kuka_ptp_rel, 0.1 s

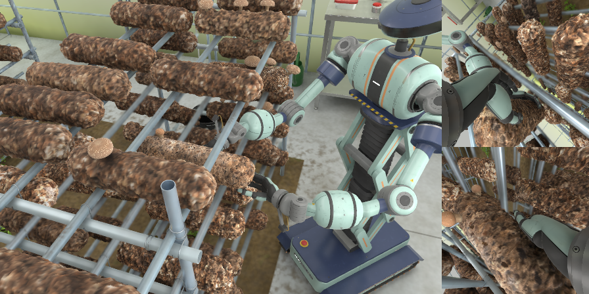R joints 50 -1 -15 63 6 -38 169, 854 -106 1128, 89 34 31, 37 -14 -92, 0, tips 56 103 75, 22 111 122, 4 103 126, -13 95 120. L joints 53 26 -45 65 -56 51 -4, 725 60 1085, 79 -61 8, 56 77 32, 51, tips 9 -14 124, 21 -80 125, 4 -80 125, -12 -77 122. Torso joints 493. Camera 1103 816 2036, -28 -69 -67, -90 43 -6

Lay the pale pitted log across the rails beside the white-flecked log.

R: PTP_REL {A1 0.02, A2 0.00, A3 -0.01, A4 0.02, A5 -0.09, A6 -0.01, A7 -0.05}
R: SET_ring({ring_x 0.1, ring_y -1.9, ring_z 0.8})
L: PTP_REL {A1 0.07, A2 -0.04, A3 -0.01, A4 -0.08, A5 0.00, A6 0.03, A7 0.02}
L: GRIP(51.8)
L: SET_thumb({thumb_x 1.0, thumb_y 0.5, thumb_z 0.0})
